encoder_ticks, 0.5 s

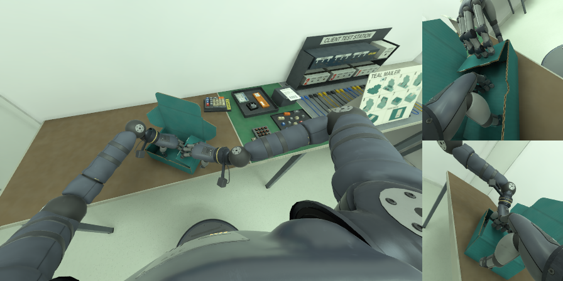R joints 69 47 -113 123 158 28 -91, 416 -15 881, 27 38 -89, 51 73 46, 80, tips 15 0 125, 21 94 126, 5 95 125, -12 95 121, -28 94 108. L joints 42 24 -50 79 78 -74 -63, 513 66 819, 1 -1 -100, 11 99 -1, 69, tips 15 -5 124, 21 -88 125, 4 -89 125, -13 -89 121, -28 -91 109. Torso joints 725. Base. Head -15 54. Camera 117 -19 1427, 57 -15 -81, -26 -97 0
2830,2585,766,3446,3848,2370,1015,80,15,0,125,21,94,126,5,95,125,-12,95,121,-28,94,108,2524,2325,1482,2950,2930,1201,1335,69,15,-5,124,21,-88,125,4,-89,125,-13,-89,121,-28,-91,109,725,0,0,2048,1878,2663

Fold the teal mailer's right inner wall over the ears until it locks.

2869,2597,797,3307,3709,2001,1108,79,15,0,124,21,94,125,4,93,125,-12,95,121,-28,95,107,2519,2316,1476,2925,2927,1208,1324,54,18,-14,125,21,-89,125,3,-93,127,-13,-90,121,-28,-91,109,724,0,0,2048,1879,2662
